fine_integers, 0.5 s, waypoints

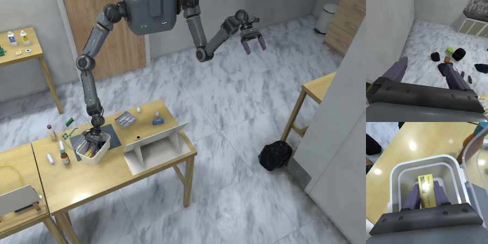R 485 -574 868, 45 -45 -77, -71 -71 0, 35. L 573 442 1481, 86 8 -50, 9 -100 0, 94. Base. Camera 1767 -484 2465, -62 26 -74, 35 93 3
48548,-57424,86811,25291,-10449,9047,3482,57276,44222,148120,-26786,-1184,-15522,9400,0,0,0

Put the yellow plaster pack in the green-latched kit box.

48530,-57439,86186,25294,-10349,9229,4982,57272,44234,148125,-26786,-1183,-15520,9400,7,7,-1
